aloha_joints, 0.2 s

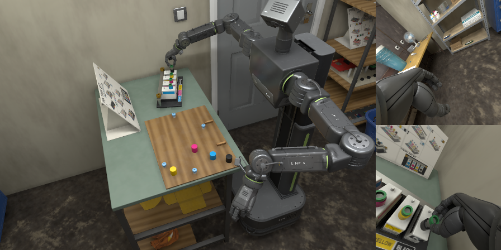R joints 98 100 -113 88 73 -40 27, 402 -644 150, 0 0 -100, 87 -50 0, 13, tips 12 25 105, 20 51 106, 5 50 105, -8 36 47, -18 35 43. L joints 98 90 -101 110 57 -68 62, 471 487 231, 0 0 -100, -82 -57 0, 39, tips 13 -13 105, 20 -65 106, 6 -65 105, -9 -34 56, -18 -33 50. Torso joints 760. Base. Camera 733 930 1127, -18 -70 -69, -95 31 -7
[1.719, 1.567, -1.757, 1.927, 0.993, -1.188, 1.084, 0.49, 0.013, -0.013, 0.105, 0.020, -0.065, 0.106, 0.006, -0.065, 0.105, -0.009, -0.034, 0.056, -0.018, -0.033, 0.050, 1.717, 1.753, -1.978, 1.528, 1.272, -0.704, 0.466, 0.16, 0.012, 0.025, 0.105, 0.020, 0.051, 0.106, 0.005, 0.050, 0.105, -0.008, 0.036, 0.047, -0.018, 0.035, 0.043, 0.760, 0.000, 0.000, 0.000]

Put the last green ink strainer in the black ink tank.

[1.719, 1.567, -1.757, 1.927, 0.993, -1.188, 1.084, 0.49, 0.013, -0.013, 0.105, 0.020, -0.065, 0.106, 0.006, -0.066, 0.105, -0.009, -0.033, 0.056, -0.018, -0.033, 0.049, 1.701, 1.742, -2.003, 1.517, 1.269, -0.665, 0.481, 0.00, 0.013, 0.036, 0.102, 0.018, 0.042, 0.103, 0.005, 0.047, 0.104, -0.008, 0.036, 0.047, -0.018, 0.035, 0.043, 0.760, 0.000, 0.000, 0.000]
